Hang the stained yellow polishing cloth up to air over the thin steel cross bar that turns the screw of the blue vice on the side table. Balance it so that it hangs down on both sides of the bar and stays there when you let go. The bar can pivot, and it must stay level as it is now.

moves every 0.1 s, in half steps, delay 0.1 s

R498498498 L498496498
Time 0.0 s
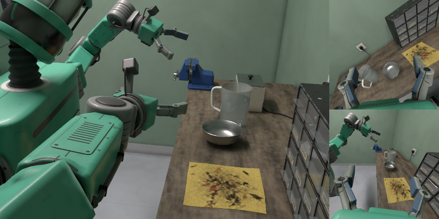C523 R499566422530516594594511468116e468550288 L516560523588539474462527411116e424583592

B499505501
B495516504
B490532507
B486545510
B484553512
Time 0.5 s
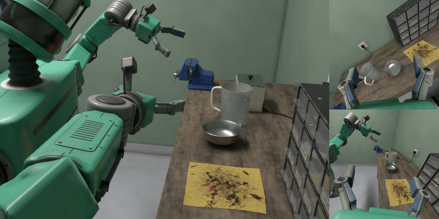C523 R496566432528516595595511470116e469549301 L512559533589540476464528411116e416583604

B484552513
B486545511
B490532508
B495515504
hold
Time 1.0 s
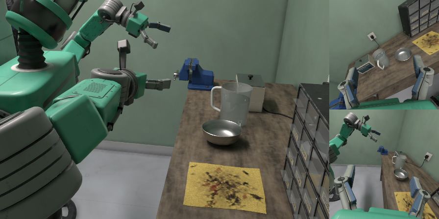C523 R490566462525517595596510473116e466550323 L502561563589539478467525409116e408583625

hold
hold
hold
hold
hold
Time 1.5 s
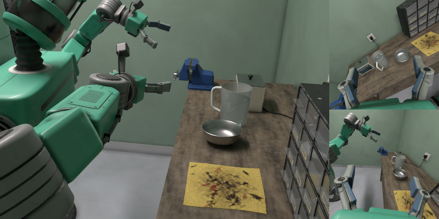C523 R490566456525516595596511473116e466550322 L503559558589540479467527410116e407583624

hold
hold
hold
hold
R497498496 L506506475503504506460 B500500500
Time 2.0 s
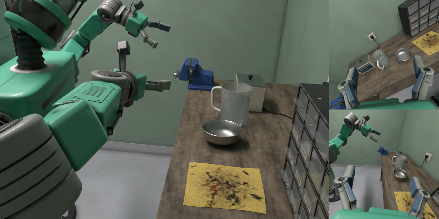C523 R490566458525517595596511473116e467550323 L503560560589539479467526409116e407583624

L514520453504510513460
L525534431506514523460
L530542416509516527500
L532546403511518529460
L532548401509520531471
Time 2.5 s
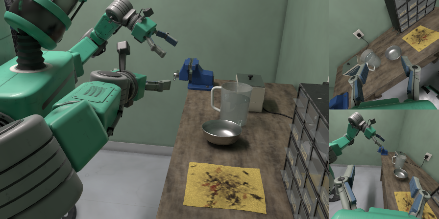C523 R490567459525517595596511473116e467550323 L509569542577557471451524416076e434579622

L530552403509520529500
L530554405509518527500
L529558408508516525500
L529560410508516525500
L530562414508514523500
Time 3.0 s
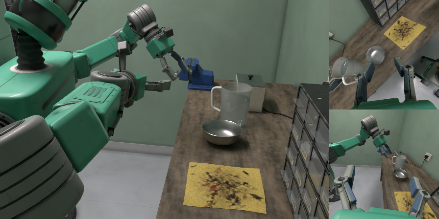C523 R490567459525517595596511473116e467550323 L518585518554577466433515427050e464576610

L528562414506514521500
L528566414505512519500
L526568418505512517500
L527570420505510515500
L527574424504510513500
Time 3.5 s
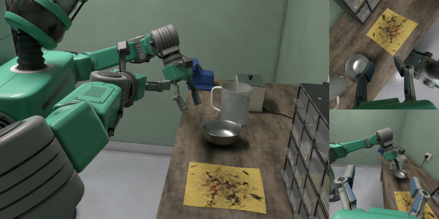C523 R490567458525516595596511473116e467550323 L526603496536587466424506436050e484579593

L525580431504510513500e552542436
L524586439502508512500
L520590452501504508500
L518586462500502502500
L512574476500502500500
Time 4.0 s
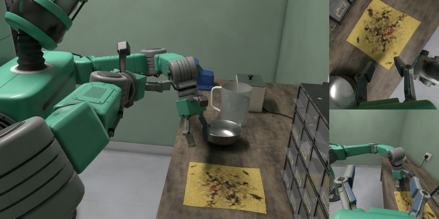C523 R490567458525516595596511473116e467550323 L532626481525591467420500441050e494589579

L508554486
L503528495
L500506500
hold
hold
hold
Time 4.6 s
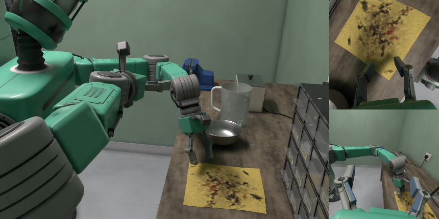C523 R490567458525516595596511473116e467550323 L534634479525591466419500441050e495592577

hold
L498496502
L496494503
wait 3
L500500500
L500504500
L500508500
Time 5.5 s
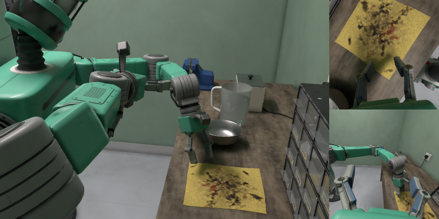C523 R490567458525516595596511473116e467550323 L534634479525591466419501441050e495593578

L500508500
L500508500
L498508500
L498510500e500516498
L498510500
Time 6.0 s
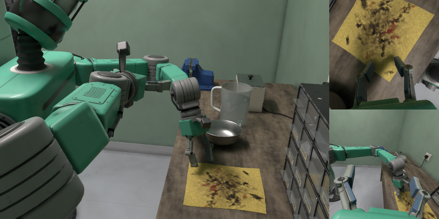C523 R490567458525516595596511473116e467550323 L534637479525591466419501441050e495595577

L498508500
L498508502
L498510502
L498510500
L498508500
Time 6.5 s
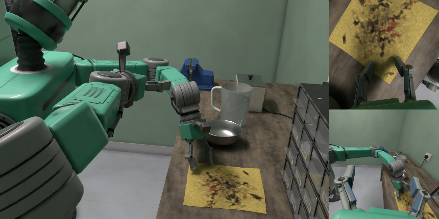C523 R490567458525516595596511473116e467550323 L534641479525591466419500441050e495597577

L498508500
L498498500
hold
hold
hold
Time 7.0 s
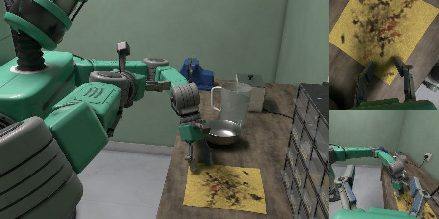C523 R490567458525516595596511473116e467550323 L534641479525591466419500441050e495596577

hold
hold
hold
L498502502
L498504502500500500490
L498506502
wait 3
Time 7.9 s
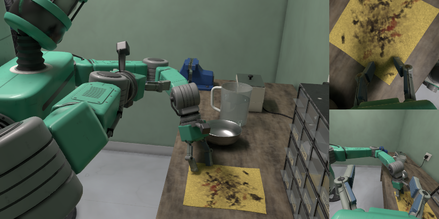C523 R490567458525516595596511473116e467550323 L534641479525591466419501441040e495596578

hold
L498506500500500500490
hold
L498506500500500500497
hold
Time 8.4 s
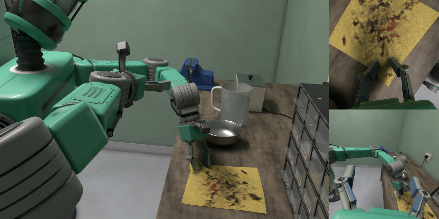C523 R490567458525516595596511473116e467550323 L534641479526590466419501441028e494596578

L498506502500500502490
L498506502500500502490
hold
hold
L498504500500500500491
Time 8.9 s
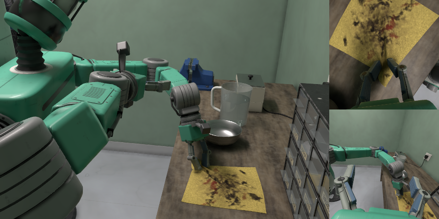C523 R490567458525516595596511473116e467550323 L534641479525591466419500441018e494596578

hold
L496504501
hold
L498506500500500500495
hold
hold
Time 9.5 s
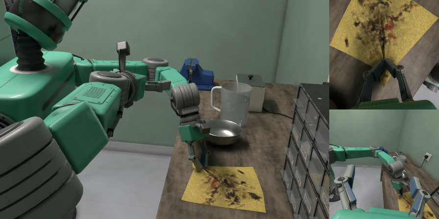C523 R490566458525516595596511473116e467550323 L534641479526590466419501441004e494597578

hold
hold
L498506500500500502490
hold
hold
L500480498500496500500
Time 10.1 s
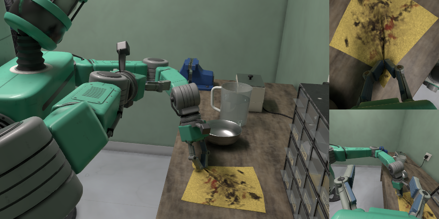C523 R490567458525516595596511473116e467550323 L534641479525591466419500441003e495597578

L503452493498494500500
L507418491498492500500
L505400493500492500500e511452484
L504390501500490500500e508450486
L500388512500486500500e501446496
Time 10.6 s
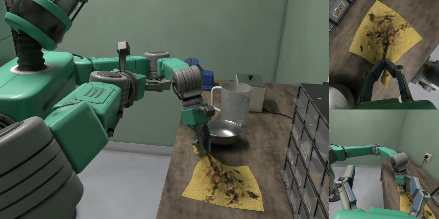C523 R490567458525516595596511473116e467550323 L536622477527591467424500435003e496586575

L497388529500484498500e493442507
L491392542500484498500e484448523
L485398555498482498500e477452530
L483406566500480498500e472460537
L482410572500480498500
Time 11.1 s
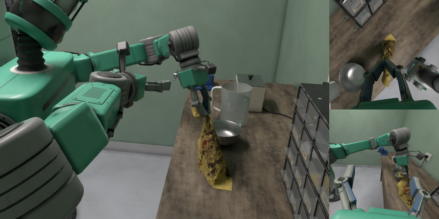C523 R490567458525516595596511473116e467550323 L534595489534590471435500424003e492573581

L480412572500480498500
L479418577500478498500
L478424583498478498500
L477434591498476500500
L476444597500474502500e453488547
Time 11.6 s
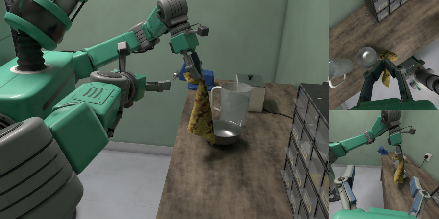C523 R490567458525516595596511473116e467550323 L529574510540589477451499413003e480564593

L473458604501470504500e451496547
L472474606501470504500
L472488610503468504500e430496555
L472500610503468506500e430502551
L472512608501470506500
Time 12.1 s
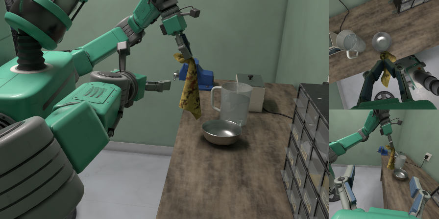C523 R490567458525516595596511473116e467550323 L522569538542590489476499403003e463563607

L472522606501470508500
L474524606503470506500
L476524606503470506500
L478524607503470504500
L480524607502470502500
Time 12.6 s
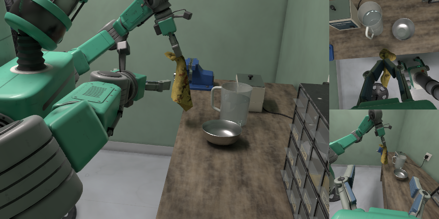C523 R490567459525516595596511473116e467550323 L516576567539592500503499400003e445571618

L484524606502472500500
L484524606502472500500
L486524608504472497500
L488522608503472495500
L490522607503472495500
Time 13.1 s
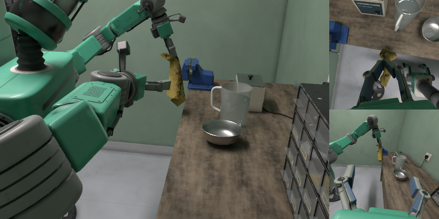C523 R490567459525516595596511473116e467550323 L512583596538592511528500404003e429579623

L492522607505472493500
L494522609505472491500
L494520609505472491500
L496520604505474491500
L496518596505476493500
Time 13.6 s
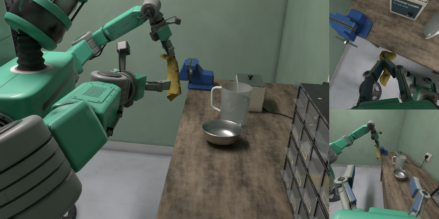C523 R490567459525517595596511473116e467550323 L511590625540589523551500414003e418585625

L495514578505480493500
L496508558505484495500
L499502529
hold
L499494496
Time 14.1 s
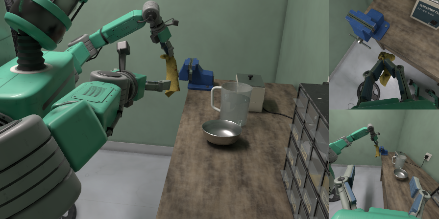C523 R490567459525517595596511473116e467550323 L511593638539587530560500420003e415586625

L497494496
hold
hold
L499494496
L499494494
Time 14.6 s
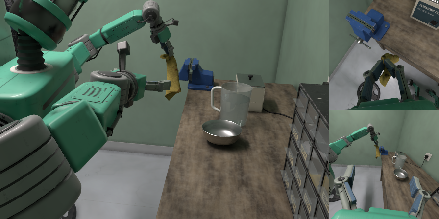C523 R490567459525516595596511473116e467550323 L511593638540587530560501420003e415586625

hold
hold
L497496496
hold
hold
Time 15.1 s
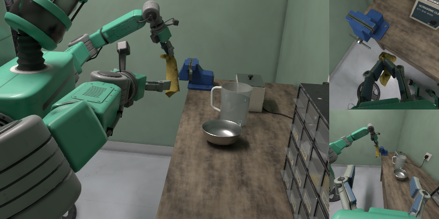C523 R490567459525516595596511473116e467550323 L511593637540587530560500420003e415586625

hold
hold
hold
hold
hold
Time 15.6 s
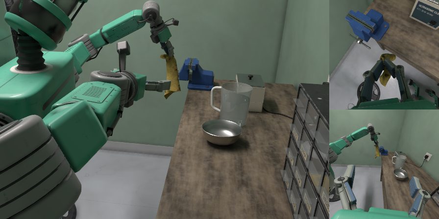C523 R490567459525516595596511473116e467550323 L511593637540587530560500420003e415586625

hold
hold
hold
hold
hold
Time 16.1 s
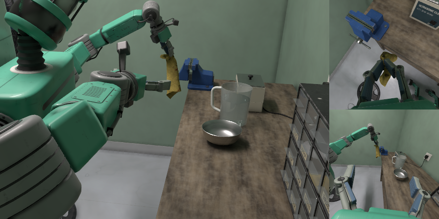C523 R490567459525516595596511473116e467550323 L511593637540587530560500420003e415586625

hold
hold
hold
hold
hold
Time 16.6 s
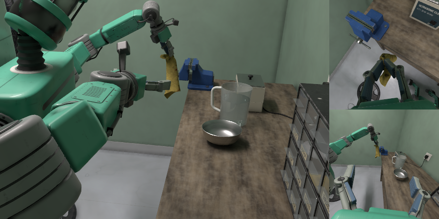C523 R490567459525516595596511473116e467550323 L511593637540587530560500420003e415586625

hold
hold
hold
hold
hold
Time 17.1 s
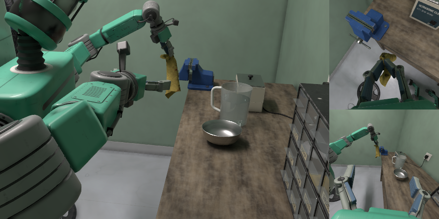C523 R490567459525516595596511473116e467550323 L511593637540587530560500420003e415586625

hold
hold
hold
hold
hold
